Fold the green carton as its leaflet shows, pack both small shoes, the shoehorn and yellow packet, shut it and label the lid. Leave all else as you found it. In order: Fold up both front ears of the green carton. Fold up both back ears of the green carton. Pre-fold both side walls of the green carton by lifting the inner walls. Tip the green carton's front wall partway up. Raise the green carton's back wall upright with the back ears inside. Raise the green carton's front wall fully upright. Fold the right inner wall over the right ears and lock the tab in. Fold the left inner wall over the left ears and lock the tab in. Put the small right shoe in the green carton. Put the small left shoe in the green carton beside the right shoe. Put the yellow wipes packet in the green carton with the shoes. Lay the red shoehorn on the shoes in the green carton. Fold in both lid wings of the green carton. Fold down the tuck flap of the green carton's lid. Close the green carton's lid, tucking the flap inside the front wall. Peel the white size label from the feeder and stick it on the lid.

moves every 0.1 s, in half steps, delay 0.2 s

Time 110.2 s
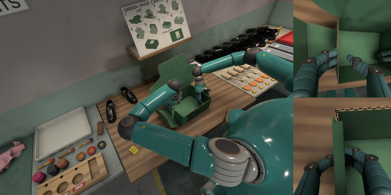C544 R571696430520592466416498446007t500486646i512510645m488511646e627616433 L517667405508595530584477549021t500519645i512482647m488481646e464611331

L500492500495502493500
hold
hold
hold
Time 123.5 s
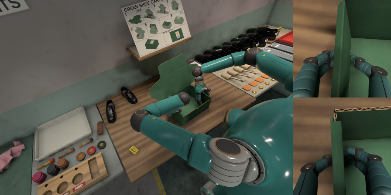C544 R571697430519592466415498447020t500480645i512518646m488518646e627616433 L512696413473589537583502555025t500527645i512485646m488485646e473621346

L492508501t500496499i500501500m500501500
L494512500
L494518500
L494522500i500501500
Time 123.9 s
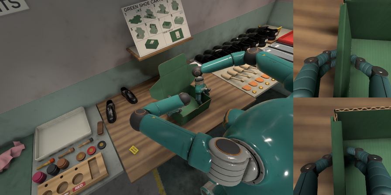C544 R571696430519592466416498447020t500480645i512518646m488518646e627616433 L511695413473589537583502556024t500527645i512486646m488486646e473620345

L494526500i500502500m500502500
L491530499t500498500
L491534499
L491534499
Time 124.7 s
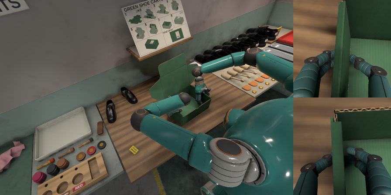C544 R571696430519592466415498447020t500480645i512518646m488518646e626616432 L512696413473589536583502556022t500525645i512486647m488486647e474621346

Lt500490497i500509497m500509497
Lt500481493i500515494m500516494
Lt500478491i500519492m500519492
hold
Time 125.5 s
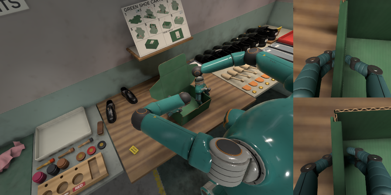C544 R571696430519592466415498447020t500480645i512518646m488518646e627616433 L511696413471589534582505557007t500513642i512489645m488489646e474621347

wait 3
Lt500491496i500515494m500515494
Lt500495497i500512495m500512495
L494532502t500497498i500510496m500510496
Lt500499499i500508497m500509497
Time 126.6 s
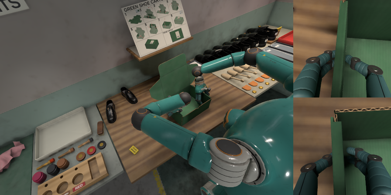C544 R571696430519592466415498447020t500480645i512518646m488518646e626616433 L511696413471589535582505557010t500515643i512489646m488488646e474621347

Li500506498
Lt500499500m500506498
Lt500497499i500508497m500508497
Lt500489496i500514494m500514494
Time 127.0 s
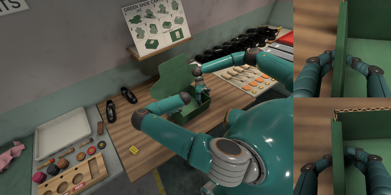C544 R571696430519592466415498447020t500480645i512518646m488518646e626616432 L511696413471589535582504557012t500517643i512488647m488488647e474621347

Lt500482492i500520491m500520491
hold
Lt500485493i500521491m500521491
Li500520491
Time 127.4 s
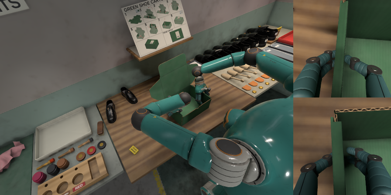C544 R571696430519592466415498447020t500480645i512518646m488518646e627616433 L511696413471589534582505557004t500510642i512490646m488489646e474621347

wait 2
Lt500492496i500515494m500516494
Lt500497499i500511496m500512496
Lt500501500i500509497m500509497
Lt500503501i500507498m500508498
Lt500504501i500506498m500506498
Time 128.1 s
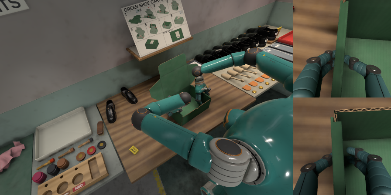C544 R571696430519592466415498447020t500480645i512518646m488518646e627616433 L511696413470589534582505557005t500511642i512489646m488489647e474621347

Lt500504501i500505498
Lt500503501m500505498
L494536500t500503501i500505499
Li500505499m500505499
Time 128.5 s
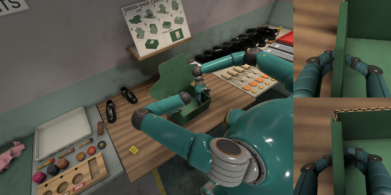C544 R571696430519592466415498447020t500480645i512518646m488518646e626616433 L511696413471589535582504557011t500516644i512488647m488488647e474621347

Lt500502501i500505499m500505499
Li500505499
Lm500505499
Li500504499
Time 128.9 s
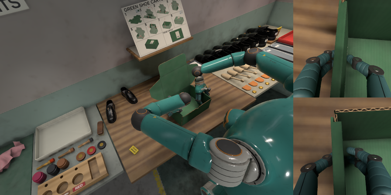C544 R571696430519592465415498447020t500480645i512518646m488518646e626616432 L511696413471589535582504557015t500519645i512488647m488487647e474621346

Li500502500m500502500
L494536500i500501500m500501500
Lt500502500i500499500m500499500
Lt500503500i500497500m500497500
Lt500504500
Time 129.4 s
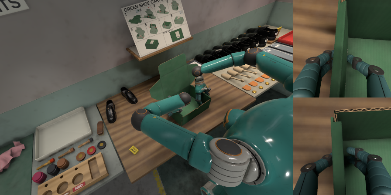C544 R571696430519592465415498447020t500480645i512518646m488518646e626616433 L512696413472589536583504556017t500519645i512486647m488486648e474621346

L491534499
Li500499499m500499499
hold
hold
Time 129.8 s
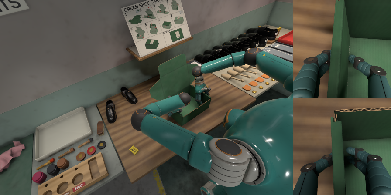C544 R571696430519592466415498447020t500480645i512518646m488518646e627616433 L512697413473589536583503556024t500523645i512483647m488483647e474621346

hold
L491532499i500501500
Lm500501500
hold
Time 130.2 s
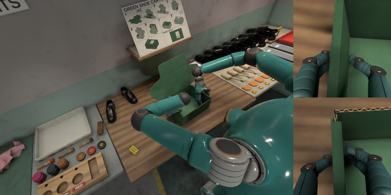C544 R571696430519592466416498447020t500480645i512518646m488518646e627616433 L512697414473589536583502556024t500524645i512482647m488482647e474621346

hold
hold
hold
Lt500497500i500505499m500505499
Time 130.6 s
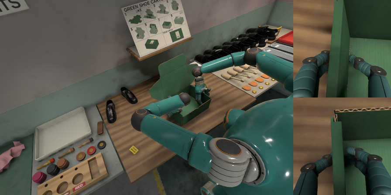C544 R571696430519592466415498447020t500480645i512518646m488518646e627616433 L512697414473589536583502556024t500524645i512482647m488482647e474621346

Lt500487496i500512496m500512496
Lt500478491i500518492m500518492
L491532499t500478490i500519491m500519491
Lt500481492i500520492m500520492
hold
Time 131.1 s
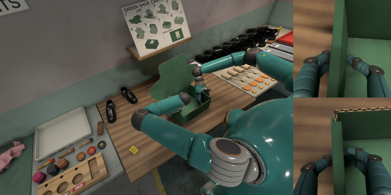C544 R571696430519592466416498447020t500480645i512518646m488518646e627616433 L512697413472589535583503556014t500516643i512485646m488485646e474621347

L491530499
hold
hold
L490532497
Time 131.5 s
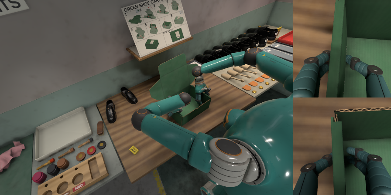C544 R571696430519592466416498447020t500480645i512518646m488518646e627616433 L512697413472589535583504556012t500514643i512486646m488486646e474621347

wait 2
Lt500485493i500517493m500517493
Lt500491496i500513495m500513495
Lt500495498i500510496m500510496
L491534499t500497499i500508497m500508497
Lt500499500i500506498m500506498
Lt500500501i500506498m500506498
Lt500501500i500505498m500505498
Lt500501500i500504499m500504499
Lt500501500
Lt500501501
Lt500499500i500506498m500506498
Lt500491497i500512496m500512496
L491532499t500483492i500518493m500518493
L491530499t500481490i500520491m500520491
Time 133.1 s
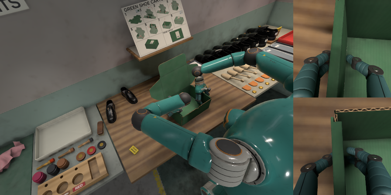C544 R571696430519592466416498447020t500480645i512518646m488518646e626616433 L512697413472589535583504556016t500517644i512485647m488485647e474621347

L491528499t500480490i500521491m500521491
L491526499t500481491
L491524499
L494522500
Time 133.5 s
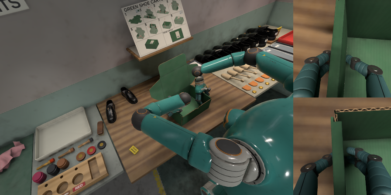C544 R571696430519592466416498447020t500480645i512518646m488518646e627616433 L512697413472589535582504557011t500514643i512486646m488486646e474621347

L494520500
L494518500
L494516500
hold
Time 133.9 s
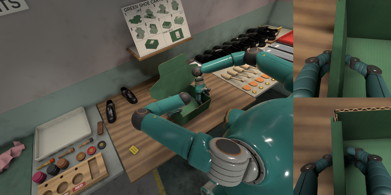C544 R571697430519592466416498447020t500480645i512518646m488518646e627616433 L512697413471589534582504557010t500513643i512487646m488487646e474621347

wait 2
L494514502
L494512502
L494510502
L494508502
L496506502
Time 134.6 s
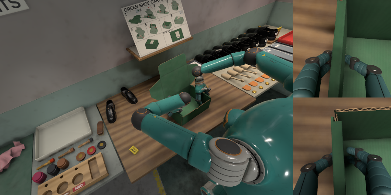C544 R571697430519592466416498447020t500480645i512518646m488518646e627616433 L511697413471589534582505557009t500513643i512488646m488487646e474621347

L496504502
hold
hold
hold
hold
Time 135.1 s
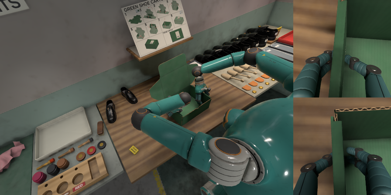C544 R571697430519592466416498446020t500480645i512518646m488518646e627616433 L511697413471589534582505557008t500512643i512488646m488488646e474621347

L496504502508504499500
hold
L497504503508504499500t500482491i500520491m500521491
L497504503507504501500i500520491
Lt500483491
L497506503506504500500i500520490m500520490
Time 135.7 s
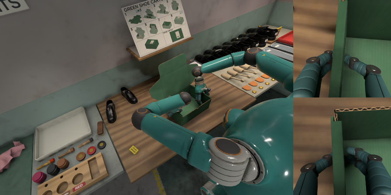C544 R571697430519592466416498446020t500480645i512518646m488518646e627616433 L511697413469589533581506558004t500510643i512489646m488489647e475621348

L497506503506502500500
hold
hold
L497510503506504500500
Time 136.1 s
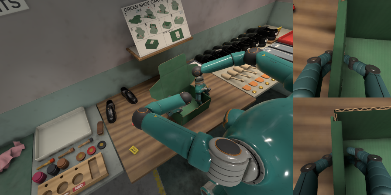C544 R571697430519592466416498447020t500480645i512518646m488518646e627616433 L511697413468589533581507558004t500510643i512490647m488489647e475621348

L497514503
L497520503
L497524503507504497500
L497528503
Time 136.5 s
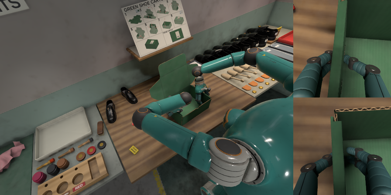C544 R571696430519592466415498447020t500480645i512518646m488518646e627616433 L511697413468589533581507558003t500510642i512490647m488489647e475621348

L497532503
hold
L496532502
hold
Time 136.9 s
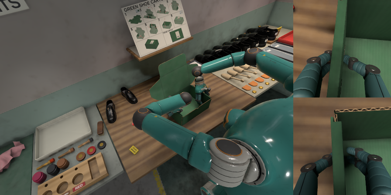C544 R571696430519592466415498447020t500480645i512518646m488518646e626616432 L511697413468589533581507558003t500509642i512489647m488489647e476622348

hold
Lt500490495i500516493m500516493
Lt500495498i500512495m500512495
L497534503t500498499i500510496m500510496
Lt500499500i500508497m500508497
